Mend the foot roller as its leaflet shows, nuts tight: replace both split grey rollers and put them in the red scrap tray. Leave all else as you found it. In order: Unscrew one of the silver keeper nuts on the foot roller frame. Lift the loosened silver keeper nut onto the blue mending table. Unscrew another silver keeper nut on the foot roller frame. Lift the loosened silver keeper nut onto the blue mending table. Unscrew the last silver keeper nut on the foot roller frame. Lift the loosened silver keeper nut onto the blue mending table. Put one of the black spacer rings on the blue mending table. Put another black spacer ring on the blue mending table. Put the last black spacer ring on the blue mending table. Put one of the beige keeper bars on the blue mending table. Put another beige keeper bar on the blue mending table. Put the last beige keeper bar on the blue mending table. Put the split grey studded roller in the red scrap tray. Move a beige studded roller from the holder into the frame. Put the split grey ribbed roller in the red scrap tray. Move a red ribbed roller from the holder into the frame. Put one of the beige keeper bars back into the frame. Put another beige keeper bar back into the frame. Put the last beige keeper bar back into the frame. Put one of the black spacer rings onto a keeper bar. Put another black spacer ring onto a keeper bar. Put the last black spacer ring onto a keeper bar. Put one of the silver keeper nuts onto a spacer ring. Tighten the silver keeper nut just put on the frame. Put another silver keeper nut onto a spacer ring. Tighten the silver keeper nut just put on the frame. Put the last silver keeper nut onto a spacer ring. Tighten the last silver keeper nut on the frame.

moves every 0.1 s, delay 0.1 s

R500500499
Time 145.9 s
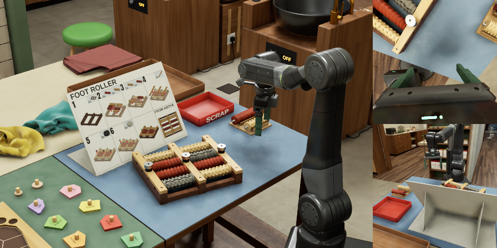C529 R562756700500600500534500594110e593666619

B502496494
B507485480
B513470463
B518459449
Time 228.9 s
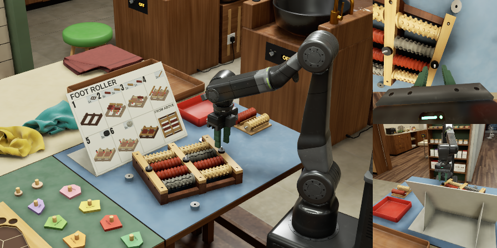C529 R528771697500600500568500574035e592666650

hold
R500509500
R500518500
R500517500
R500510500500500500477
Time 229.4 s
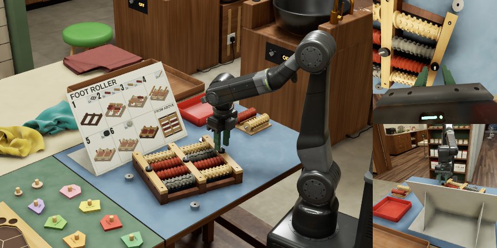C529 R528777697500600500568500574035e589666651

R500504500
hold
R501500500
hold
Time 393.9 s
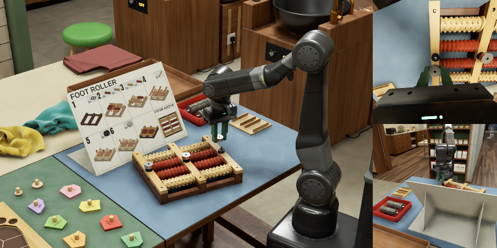C529 R527771700500600500422500438027e590666651

R505503488500479500500
R502501496
hold
hold
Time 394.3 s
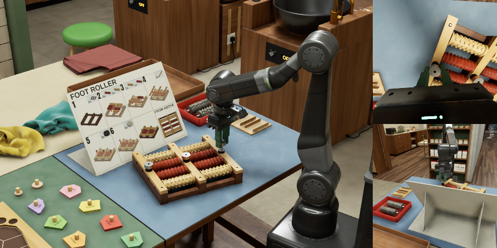C529 R528772697500600500435500424027e592666650

R500502500
R500504500
R500506500
R500507500
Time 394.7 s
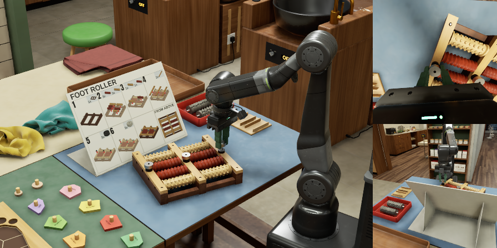C529 R528773697500600500435500424027e591666650

R500507499
R501506499
hold
hold
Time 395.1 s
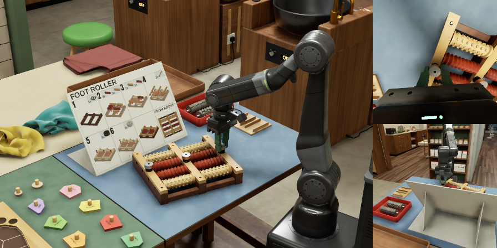C529 R528776697500600500435500424027e589666651

R500501500499523500500
R500501500499546500500
R500501500500553500500
R500501500500554500500
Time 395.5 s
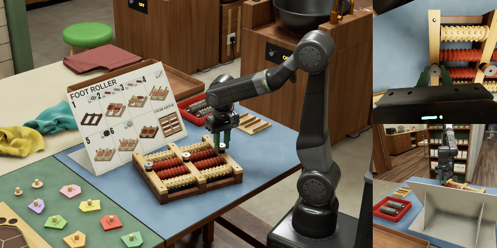C529 R528776697500600500409500460027e589666651

R500501500500554500500
R500501500500554500500
R500501500500554500500
R500501500500555500500
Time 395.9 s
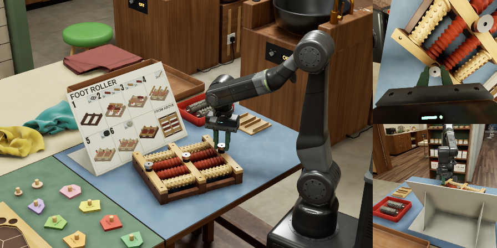C529 R528776697500600500412500548027e589666651

R501501500500555500500
R501501500500554500500
R500501500500554500500
R500501500500555500500
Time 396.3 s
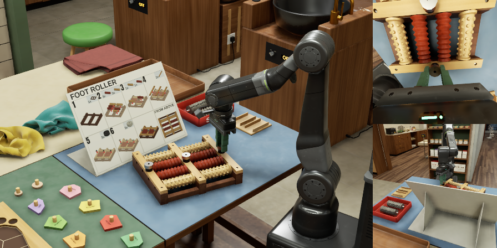C529 R528776697500600500476500597027e589666651

R500501500500555500500
R500501500500554500500
R500501500500554500500
R500501500500554500500
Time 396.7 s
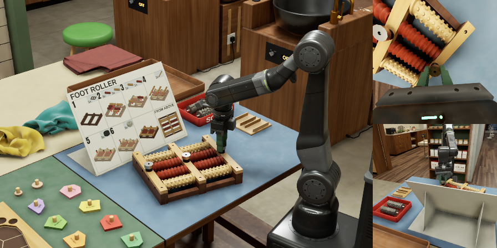C529 R528776697500600500556500583027e589666651

R500501500500554500500
R500501500500555500500
R500501500500555500500
R500501500500554500500
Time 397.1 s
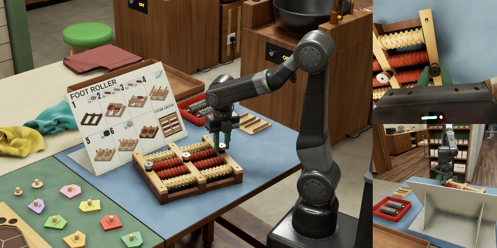C529 R528776697500600500599500515027e589666651

R500501500500554500500
R500501500500554500500
R500501500500554500500
R500501500500555500500
